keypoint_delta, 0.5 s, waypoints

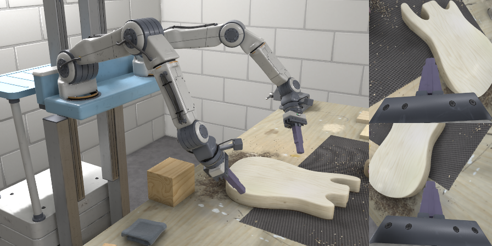R 153 583 1061, 57 79 25, -9 36 -93, 0. L 396 586 1338, 4 73 -68, -84 -34 -42, 0. Camera 1531, -1 34 94, 100 2 0

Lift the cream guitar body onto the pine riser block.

R523541506 L504540481495498497503501501
